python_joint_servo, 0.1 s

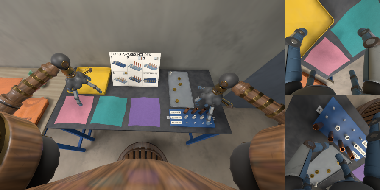R joints 90 70 -107 126 65 -89 -48, 467 -425 123, -1 0 -100, 4 100 0, 38, tips 0 -28 179, 141 0 162, 0 29 179, -146 0 158. L joints 84 67 -95 119 67 -97 125, 529 441 168, 0 0 -100, 0 -100 0, 195, tips 0 110 179, 110 0 179, 0 -110 179, -110 0 179. Torso joints 468. Base. Camera 103 2 847, 51 2 -86, 3 -100 0
right.servo_j([1.563, 1.229, -1.862, 2.197, 1.126, -1.550, -0.842])
right.gripper.move(0.038)
right.move_thumb(0.000, -0.028, 0.179)
right.move_index(0.141, 0.000, 0.162)
right.move_middle(0.000, 0.029, 0.179)
right.move_ring(-0.146, 0.000, 0.158)
left.servo_j([1.462, 1.167, -1.653, 2.076, 1.176, -1.695, 2.177])
left.gripper.move(0.195)
left.move_thumb(0.000, 0.110, 0.179)
left.move_index(0.110, 0.000, 0.179)
left.move_middle(0.000, -0.110, 0.179)
left.move_ring(-0.110, 0.000, 0.179)
torso.move(0.468)
base.move(0.000, 0.000, 0.000)

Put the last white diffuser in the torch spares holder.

right.servo_j([1.476, 1.197, -1.815, 2.136, 1.127, -1.575, -0.739])
right.move_index(0.145, 0.000, 0.159)
left.servo_j([1.464, 1.167, -1.654, 2.077, 1.176, -1.695, 2.177])
